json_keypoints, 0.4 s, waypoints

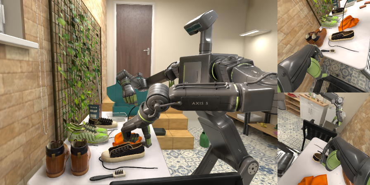R 376 -109 254, -29 14 -95, 19 98 9, 0, tips 18 38 107, 19 52 108, 6 45 63, -10 43 56, -22 42 51. L 471 257 199, -14 -10 -98, -57 82 0, 16, tips 17 -25 107, 17 -69 108, 6 -44 74, -10 -40 66, -22 -39 60. Base. Camera 643 811 467, -29 -95 -13, -96 29 2
{"right": {"points": [410.7, -126.3, 367.1, 374.1, -118.8, 252.6, 377.8, -99.3, 254.5], "thumb": [17.7, 37.8, 106.6], "index": [19.1, 51.7, 107.7], "middle": [6.5, 44.7, 62.8], "ring": [-10.0, 43.0, 55.8], "little": [-21.8, 42.1, 50.6]}, "left": {"points": [488.0, 269.5, 317.5, 461.0, 272.0, 199.3, 481.5, 242.7, 199.4], "thumb": [17.3, -25.4, 106.7], "index": [17.3, -68.6, 107.7], "middle": [6.2, -43.5, 74.0], "ring": [-9.9, -39.9, 66.0], "little": [-21.5, -38.6, 59.9]}, "base": [0.0, 0.0, 0.000]}

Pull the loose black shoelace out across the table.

{"right": {"points": [311.4, -131.4, 282.1, 294.5, -145.9, 163.7, 289.0, -126.7, 163.9], "thumb": [18.7, 44.5, 103.1], "index": [20.2, 45.9, 104.4], "middle": [6.5, 44.5, 63.1], "ring": [-10.0, 42.6, 55.8], "little": [-21.4, 42.1, 50.5]}, "left": {"points": [488.0, 269.4, 317.6, 461.0, 271.8, 199.3, 481.5, 242.5, 199.4], "thumb": [16.6, -25.2, 106.6], "middle": [6.2, -43.6, 74.1], "ring": [-10.0, -39.8, 65.6], "little": [-21.3, -38.6, 59.9]}, "base": [-0.2, -0.1, 0.000]}
